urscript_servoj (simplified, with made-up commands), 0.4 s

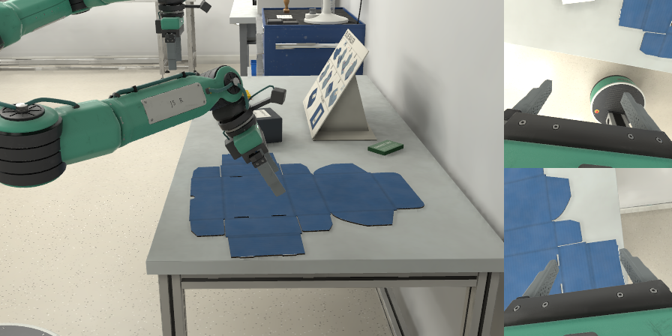R joints 82 27 -83 78 60 -71 50, 790 -134 912, 50 4 -86, 8 -100 0, 98. L joints 114 69 -103 105 100 -96 35, 536 421 1029, 1 0 -100, 0 -100 0, 110. Torso joints 571. Base. Camera 750 -1179 1349, 0 93 -37, 100 0 -1
right: servoj([1.4313, 0.4784, -1.4428, 1.3697, 1.0419, -1.2451, 0.8642])
right: rq_move(29)
left: servoj([1.9827, 1.2059, -1.7922, 1.8284, 1.7472, -1.6806, 0.6172])
left: rq_move(0)
set_torso([0.571])
set_base([0.000, 0.000, 0.0000])

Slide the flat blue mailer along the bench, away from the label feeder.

right: servoj([1.4317, 0.4795, -1.4429, 1.3716, 1.0415, -1.2471, 0.8641])
right: rq_move(172)
left: servoj([1.8770, 1.0417, -1.8086, 1.7256, 1.6557, -1.4919, 0.6957])
left: rq_move(171)
set_base([0.000, 0.000, 0.0003])
